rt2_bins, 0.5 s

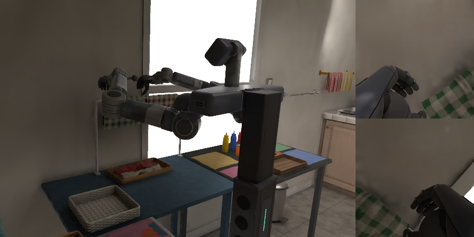R 717 -63 494, 57 -3 -82, 82 -4 57, 40, tips 15 19 124, 21 74 125, 4 74 125, -13 75 122, -28 76 109. L 748 143 493, 56 -13 -82, -80 19 -57, 40, tips 15 -19 124, 21 -74 125, 4 -75 125, -13 -75 121, -28 -77 110. Base. Camera -634 997 706, 68 -70 -22, -71 -70 4

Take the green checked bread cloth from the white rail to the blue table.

0 131 128 123 128 128 128 149 128 128 128 128 128 128 128 128 128 128 128 128 128 129 128 131 127 124 128 128 128 143 128 129 128 128 127 128 128 127 128 128 127 128 128 127 128 128 128 128
